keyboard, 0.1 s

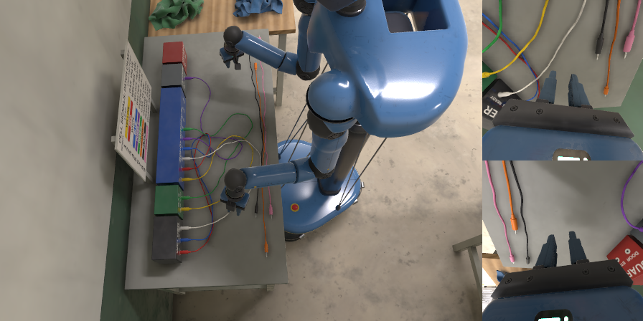R -132 1409 1055, -12 98 17, -90 -3 -44, 26. L -112 1410 379, -8 98 -19, 92 0 -38, 27. Base. Camera 2343, -6 92 38, 100 6 0

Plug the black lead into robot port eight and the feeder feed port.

R> d9 f1 w22 e3 L> d9 f2 w3 q4
